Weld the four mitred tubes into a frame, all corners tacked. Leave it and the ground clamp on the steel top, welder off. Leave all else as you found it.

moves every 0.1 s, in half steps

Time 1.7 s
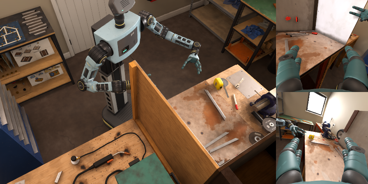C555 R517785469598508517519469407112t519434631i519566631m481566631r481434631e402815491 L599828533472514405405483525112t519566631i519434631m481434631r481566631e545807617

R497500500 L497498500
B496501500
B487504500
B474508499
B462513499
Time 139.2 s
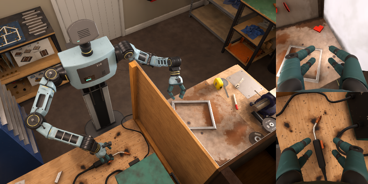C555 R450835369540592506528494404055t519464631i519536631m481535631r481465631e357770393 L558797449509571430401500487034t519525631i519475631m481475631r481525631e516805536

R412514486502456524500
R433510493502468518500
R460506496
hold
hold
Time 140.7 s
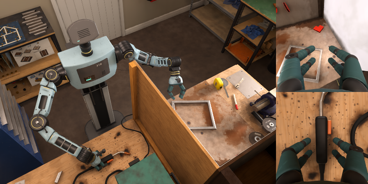C555 R435857366525596515550501413055t519464631i519536631m481535631r481465631e359776394 L558797449509571430401500487034t519525631i519475631m481475631r481525631e516805536

R497534500
hold
hold
hold
hold
Rt500505500i500495500m500495500r500505500
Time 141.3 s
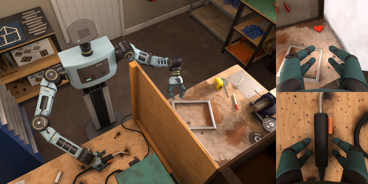C555 R435860366525596515550500413055t519464631i519536631m481535631r481465631e360778394 L558797449509571430401500487034t519525631i519475631m481475631r481525631e516805536

hold
Rt500505500i500495500m500495500
Rt500505500i500495500m500495500r500505500
Rt500505500i500495500m500495500r500505500
Rt500505500i500495500m500495500
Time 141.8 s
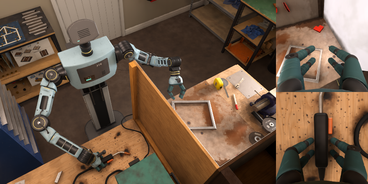C555 R435860365525596515550500413040t519473631i519528631m481529631r481472631e360778394 L558797449509571430401500487034t519525631i519475631m481475631r481525631e516805536

Rt500505500i500495500m500495500r500504500
Rt500505500i500494500m500495500r500504500
Rt500500499i500494500m500495500r500504500
Rt500499500i500494500m500495500r500504500
Ri500499500m500495500r500499500
Ri500498499m500499500r500501500
R497500503t500512497i500482494m500484495r500517495
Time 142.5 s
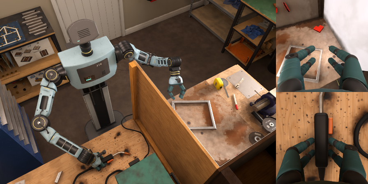C555 R435860365525596515550500413032t519474631i519523631m481523631r481475631e360778394 L558797449509571430401500487034t519525631i519475631m481475631r481525631e516805536

Rt500523491i500466483m500469485r500534485
Rt500529486i500457473m500459475r500543475
Rr500541476
Rt500527488i500458474
Rt500526488
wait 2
R499468501497498500500
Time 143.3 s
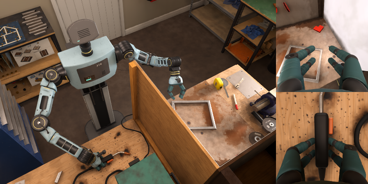C555 R435860366525596514550500413027t519478630i519521631m481521631r481478630e360778394 L558797449509571430401500487034t519525631i519475631m481475631r481525631e516805536

R501436501494498500500
R507400501486494503500
R513378504475488507500
R517358505465484511500
R521350503458482513500
